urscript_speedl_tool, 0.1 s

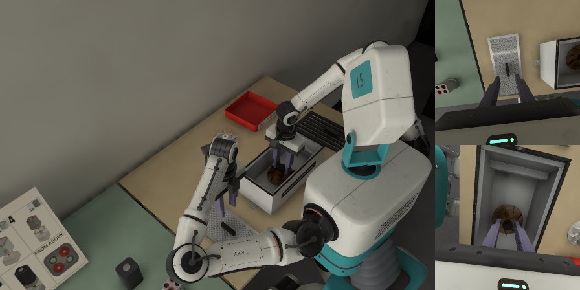R 174 1080 922, 0 100 0, -75 0 67, 37. L -26 1009 705, 0 100 0, 70 0 72, 42. Base. Camera 1147, -4 72 69, 100 5 0

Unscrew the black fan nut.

speedl(in_tool([0.000, 0.000, 0.000, 0.00, -0.01, 1.87]), a=5) # right
rq_move(181) # right
speedl(in_tool([0.000, 0.000, 0.000, 0.00, 0.00, 0.00]), a=5) # left
rq_move(171) # left
set_base([0.000, 0.000, 0.00])
